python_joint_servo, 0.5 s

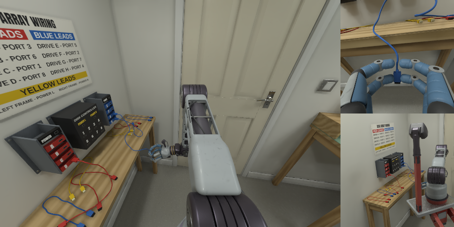R joints 41 70 109 95 74 -83, 800 -132 759, 69 67 -28, 68 -73 -9, 8, tips 19 -12 131, 18 12 131, -18 14 132, -18 -15 132. Torso joints 419. Base. Camera 277 132 1414, 65 -56 -51, -65 -76 0
arm.servo_j([0.709, 1.227, 1.894, 1.655, 1.287, -1.455])
arm.gripper.move(0.008)
arm.move_thumb(0.019, -0.012, 0.131)
arm.move_index(0.018, 0.012, 0.131)
arm.move_middle(-0.018, 0.014, 0.132)
arm.move_ring(-0.018, -0.015, 0.132)
torso.move(0.419)
base.move(0.000, 0.000, 0.000)

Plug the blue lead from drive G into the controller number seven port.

arm.servo_j([0.510, 0.726, 2.190, 1.644, 0.650, -1.188])
arm.gripper.move(0.007)
arm.move_thumb(0.019, -0.011, 0.131)
arm.move_middle(-0.018, 0.006, 0.127)
arm.move_ring(-0.018, -0.005, 0.127)
